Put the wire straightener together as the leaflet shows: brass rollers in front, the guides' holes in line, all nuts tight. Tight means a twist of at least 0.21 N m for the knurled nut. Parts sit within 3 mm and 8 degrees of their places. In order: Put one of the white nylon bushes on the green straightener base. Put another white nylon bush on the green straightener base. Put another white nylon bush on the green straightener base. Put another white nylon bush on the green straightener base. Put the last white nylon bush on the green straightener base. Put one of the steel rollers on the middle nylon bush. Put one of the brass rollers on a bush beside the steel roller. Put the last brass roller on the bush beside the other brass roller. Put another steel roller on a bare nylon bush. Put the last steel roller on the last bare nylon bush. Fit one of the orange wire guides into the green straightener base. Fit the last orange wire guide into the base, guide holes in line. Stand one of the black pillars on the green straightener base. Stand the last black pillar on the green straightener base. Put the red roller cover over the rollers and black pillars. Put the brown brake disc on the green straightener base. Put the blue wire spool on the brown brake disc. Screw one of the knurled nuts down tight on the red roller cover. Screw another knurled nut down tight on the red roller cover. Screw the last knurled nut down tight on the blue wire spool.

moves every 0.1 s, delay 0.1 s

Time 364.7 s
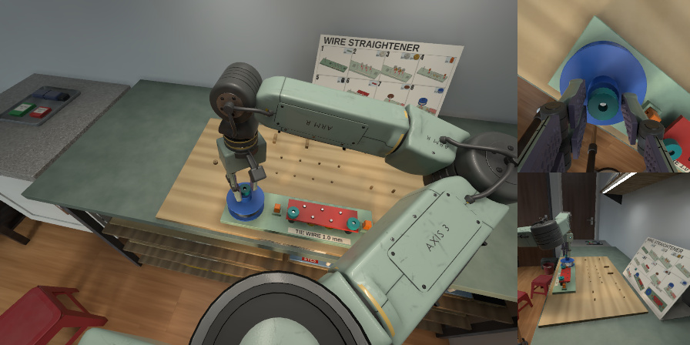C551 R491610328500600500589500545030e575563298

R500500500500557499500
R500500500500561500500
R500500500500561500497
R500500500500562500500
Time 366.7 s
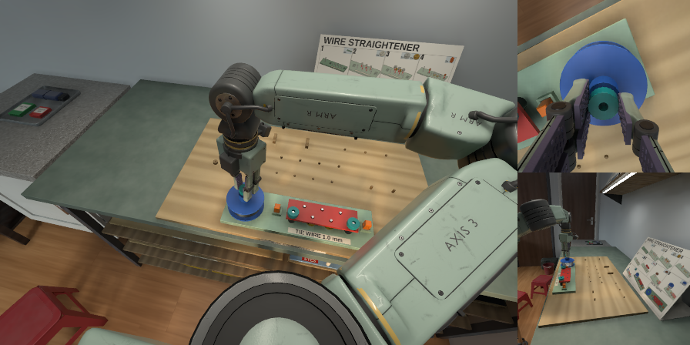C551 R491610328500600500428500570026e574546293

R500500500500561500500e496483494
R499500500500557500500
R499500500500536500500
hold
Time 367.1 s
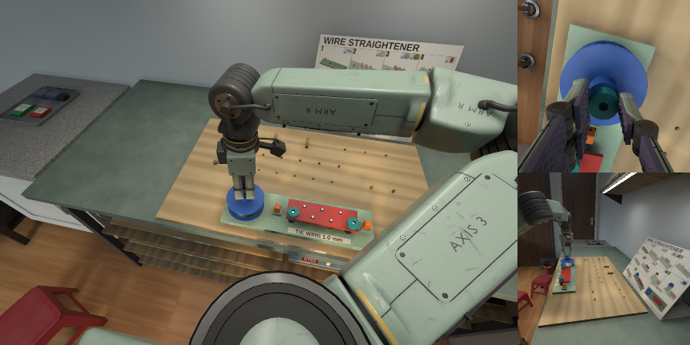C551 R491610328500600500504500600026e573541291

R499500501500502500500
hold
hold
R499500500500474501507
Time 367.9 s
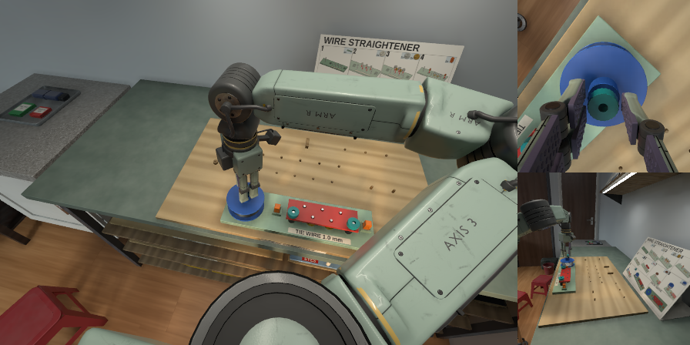C551 R491610328500600500444500583033e574546293

R500500500500439500500
R500500500500439500500
R500500500500439500500
R500500499500439500500e499523508
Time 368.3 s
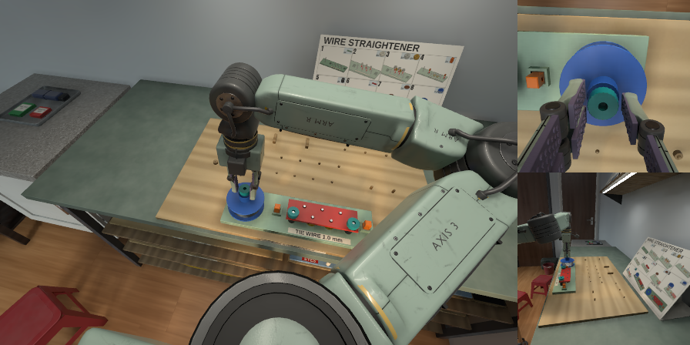C551 R491610328500600500400500507033e575557297

R500501500500440500500e499508503
R500500500500440500500
R500499500501438500500e500497499
R500500500500439500500e501497499
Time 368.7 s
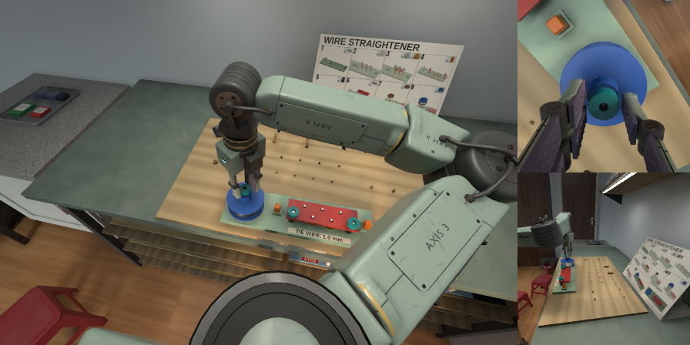C551 R491610328500600500431500427033e575562299

R501501500500439500500e500501500
R500500500500439500500e500500500
R500500500500439500500
R500500500500439500500e500497499
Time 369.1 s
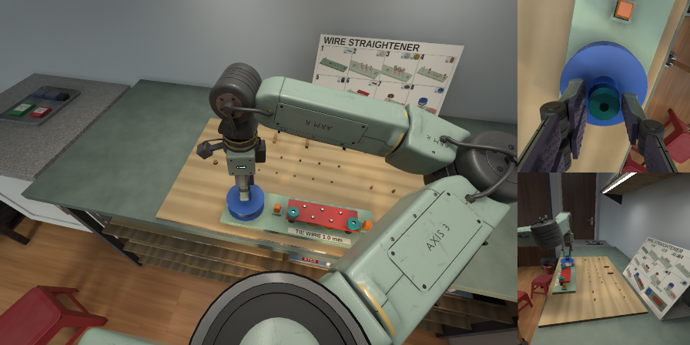C551 R491610328500600500515500401033e575562298

R500500500500439500500
R501500500500439500500e499496499
R500500500500439500500e500500500
R500500500500440500500e501498499
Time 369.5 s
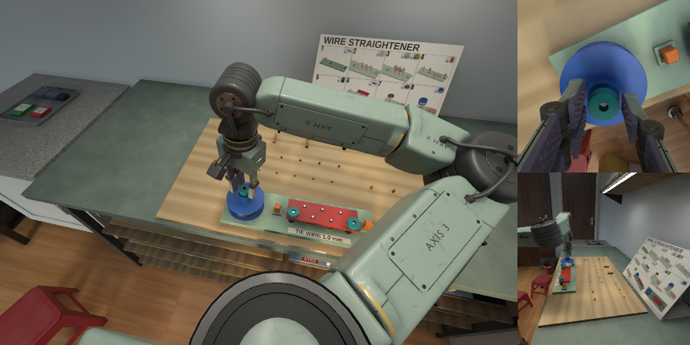C551 R491610328500600500586500449033e575563298

R500500500500438500500e500500500
R500500501500438500500e500502501
R500500500500447500491e500494498
R500500500500490500500
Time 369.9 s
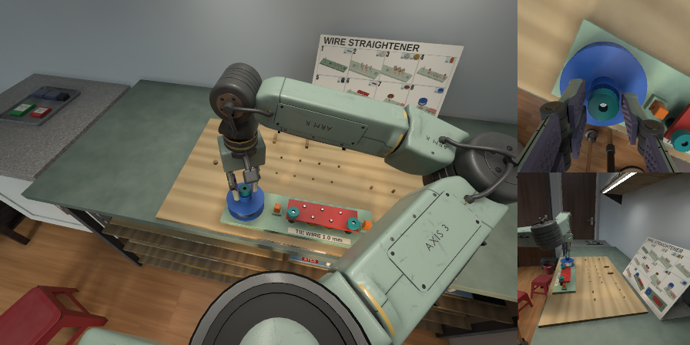C551 R491610328500600500594500535033e575563298

R500500500500534500500
R500500500500556500500e499475492
R500500500500560500500
R500500500500562500497
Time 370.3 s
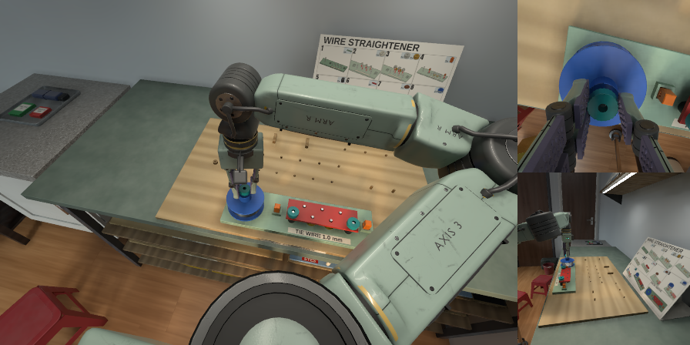C551 R491610328500600500599500490026e575555296

R500500500500561500500
R499500500500561500500e498489496
R499500500500561500500e500498499
R499500500500562500500e501503501
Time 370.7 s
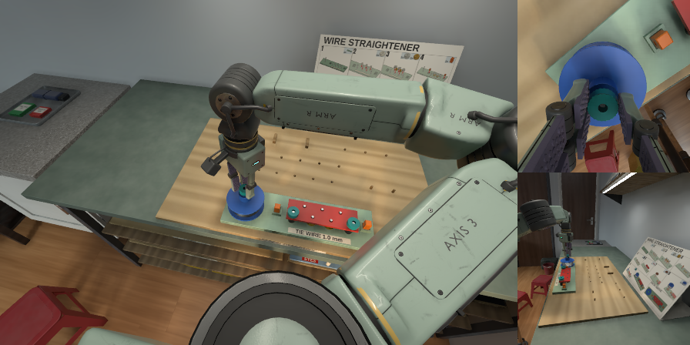C551 R491610328500600500554500416026e574546293

R499500500501561500500e500498499
R499500501500562500500e499500501
R499500501500561500500e499497500
R500500501500561500500e500500500
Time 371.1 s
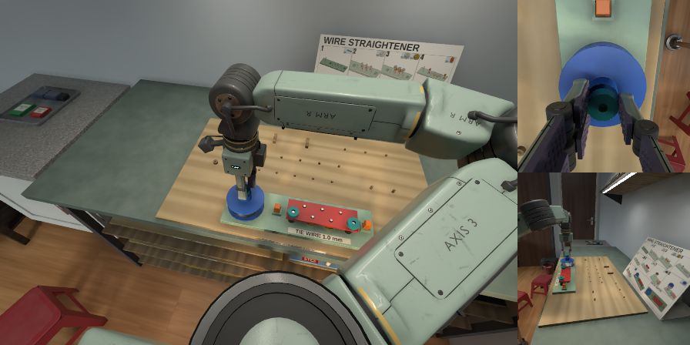C551 R491611328500600499467499405026e574546293

R500500501501560500500e501504501
R500500501500561500500e499501501
R500500501500561500500e499500501
R500500501500561499500e499497500
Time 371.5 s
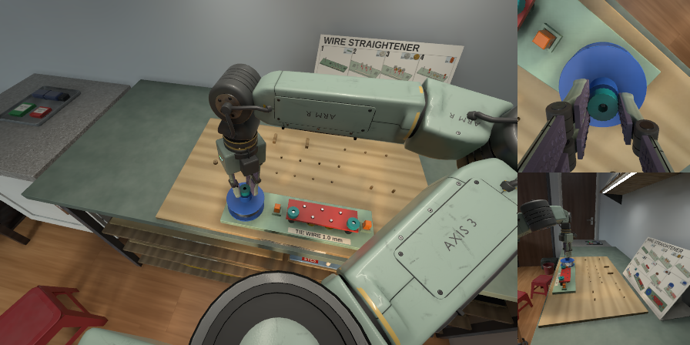C551 R491611328500600499406500466026e574546293

R500500501500561499500e501504502
R500500501500562500500e500499499
R500500500501561500500e500501500
R500500500501562499500e499495499
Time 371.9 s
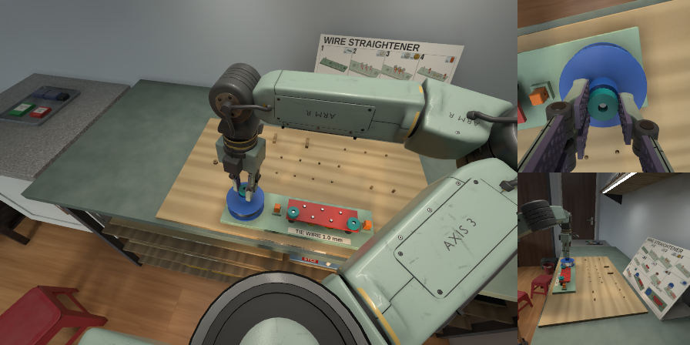C551 R491611328499600500415500553026e574546293

R501500500500560500500e499500500
R501500500500561500500e499495498
R501500500500556500500
R500500500500537500500
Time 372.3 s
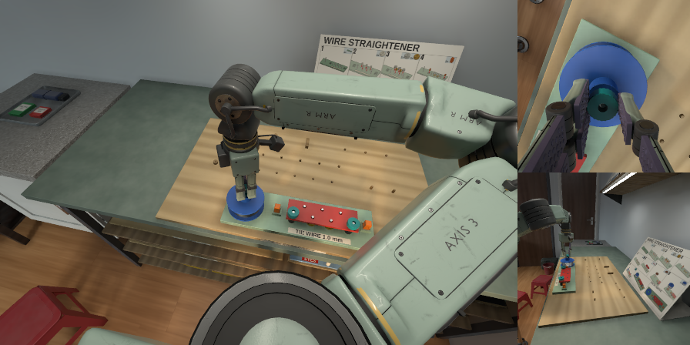C551 R491611328500600500486500599026e574546293

hold
hold
hold
R500500500500475500507
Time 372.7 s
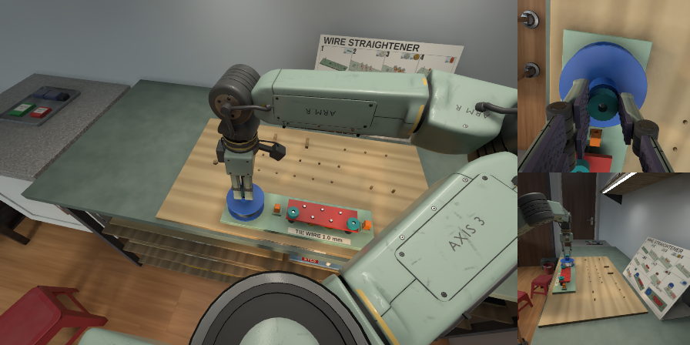C551 R491611328500600500509500600026e573542291

R500499500500450500500e504524509
R500500500500440500500
R500501500500439500500
R500500500500439500500e502525509
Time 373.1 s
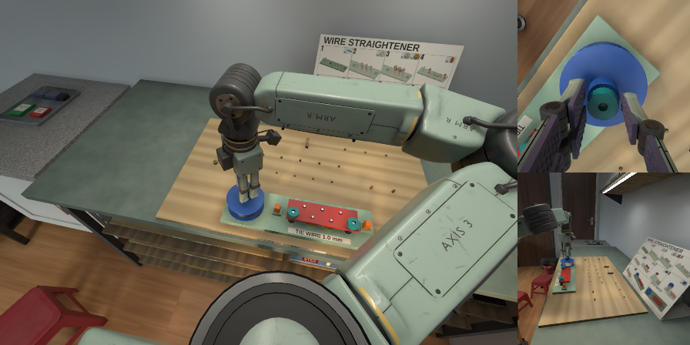C551 R491611328500600500444500583033e575549294

R499500500500439499500
R499500500500440499500
R500500500500439500500e500525508
R501500500500439500500e502512502
